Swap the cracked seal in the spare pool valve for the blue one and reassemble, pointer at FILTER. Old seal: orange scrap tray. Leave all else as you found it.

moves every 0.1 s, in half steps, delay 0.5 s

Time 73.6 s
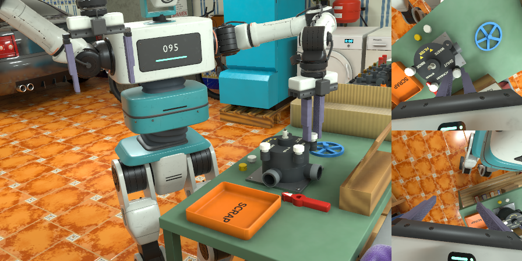C520 R436554501500600500592500539128e365491523 L570602507500600500578500563025e595531578

L502500499498392500500e499490504
L502500500498400500510
L502500500500438500500
L502500500500478500500
hold
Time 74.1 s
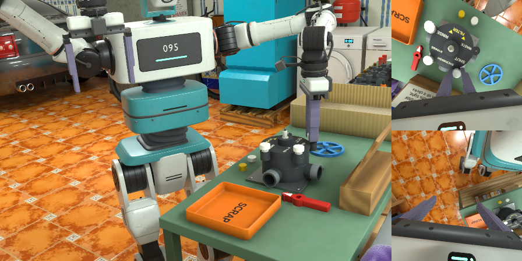C520 R436554501500600500592500539128e365491523 L570602507500600500484499599025e595530578

hold
hold
hold
hold
L500500500500546500500
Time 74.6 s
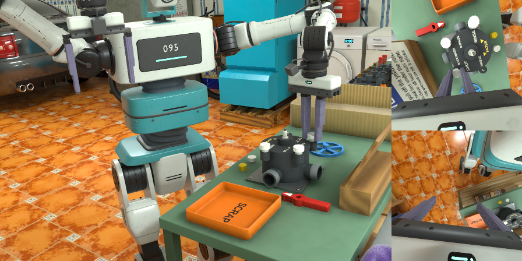C520 R436554501500600500592500539128e365491523 L570602507499600500432500573025e594529578

L500500500500592500500
L500500500500608500500e500500500
L500500500500610500500
L498498500500610500500
L500500500500608500500
L500500500498608500500e501504502
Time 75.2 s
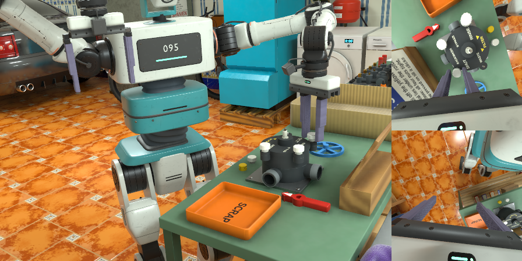C520 R436554501500600500592500539128e365491523 L570602507500600500461500592035e595530578

L500500500498608500500
L500500500500608498500
L500500500500610498500e499502496
L500500500500610500500
L500500500500608500500
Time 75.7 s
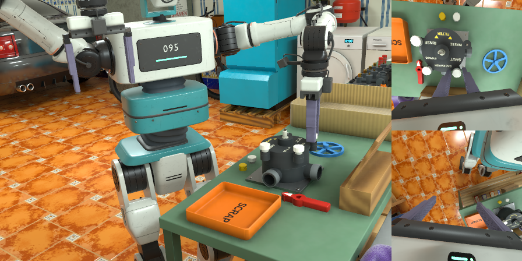C520 R437554501500600500592500539128e365492523 L570602507500600500560500580035e595531578

L502502500500608500500e499504496
L500500500500610500500
L500500500500610500500
L500500500500608498500e500500500
L500500500499608498500
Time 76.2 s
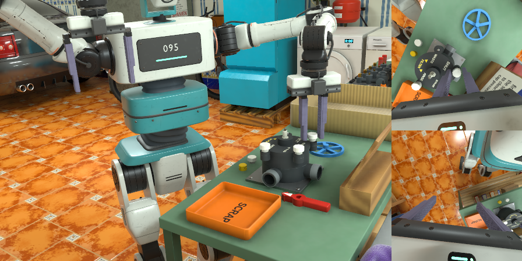C520 R436554501500600500592500539128e365491523 L570602507500600500599500489035e595533578

L500498500500608500500
L500500500500608500500
L500500500500610500500e500500500
L500500500500610500500
L500500500500608500500
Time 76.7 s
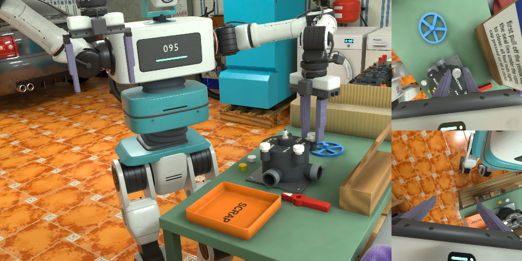C520 R437554501500600500592500539128e365491523 L570602507500600500540500408035e595534578

L500502500500608500500e500502500
L500500500500602500465
L500498500500566500500
L500500500500526500500
L500502500500504500500
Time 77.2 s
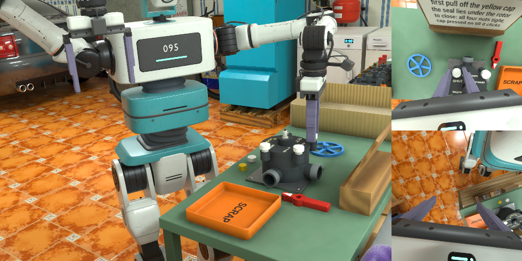C520 R436554501500600500592500539128e365491523 L570602507500600500441500419035e595535578

L500502500500488500500
L500502500500452500500
L500502500500418500500
L500500500500402500500e500490502
L500500500500398500500
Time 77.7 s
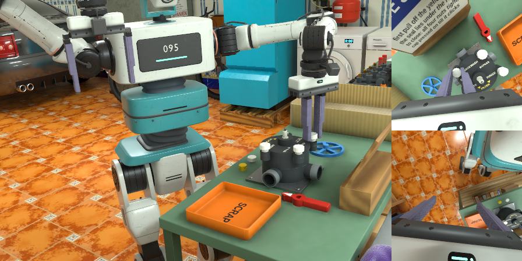C520 R436554501500600500592500539128e365492523 L570602507500600500409500459025e595535578

L500502500500398500500
L500502500500400500500
L500502500500400500500e500492502
L500500500500398500500
L500500500500398500500
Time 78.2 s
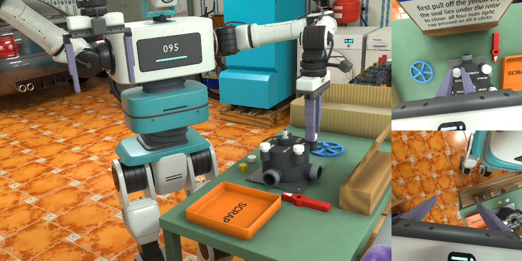C520 R436554501500600500592500539128e365491523 L570602507500600500451500413025e595535578

L500500500500400500500
L500500500500400500500e500492502
L500500500500398500500
L500500500500398500500
L500500498500400500500
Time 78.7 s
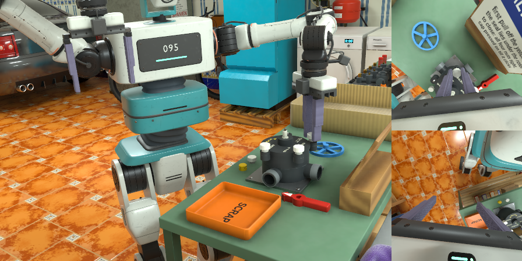C520 R437554501500600500592500539128e365491523 L570602507500600500552500415025e595534578

L500500498500400500500e499496498
L500500500500400500500
L500500500500400500500e498490500
L500500500500398500500
L500498500500398500500
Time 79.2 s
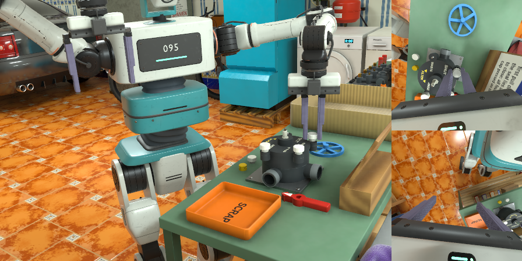C520 R437554501500600500592500539128e365491523 L570602507500600500600500495025e595533578

L500498498500400500500
L500496498500400500500e498490500
L500496500500400500500
L500496500500398500500
L500494500500398500500e498492500
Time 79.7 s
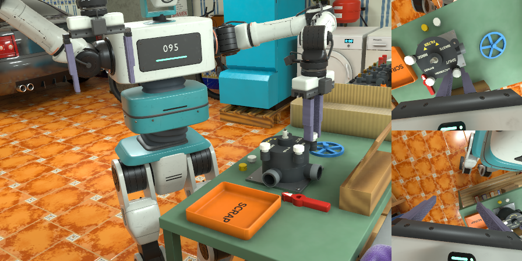C520 R436554501500600500592500539128e365491523 L570602507500600500568500573025e595531578

L500498500500400500500
L500500500500408500500
L500502500500442500500e500494502
hold
hold
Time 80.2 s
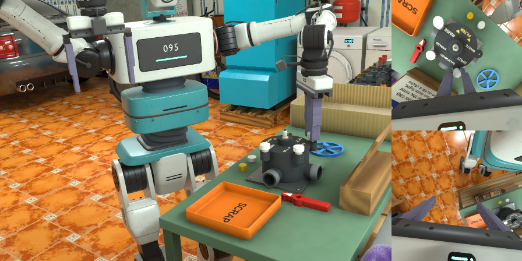C520 R437554501500600500592500539128e365491523 L570601507500600500469500595025e594529578

L500500500500500500500
L502496500500504500500
L503484503500522500500
L507472506500546500500
L517480513500570500500
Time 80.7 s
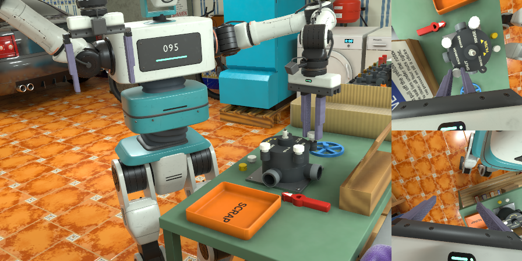C520 R436554501500600500592500539128e365491523 L570601507500600500431500573025e594528578

L531498522500588500500e510506527
L538516528500598500500e512512534
L538526528500602500500e512520534
L534536527502602500500e511526530
L531542524500602498500e509520529
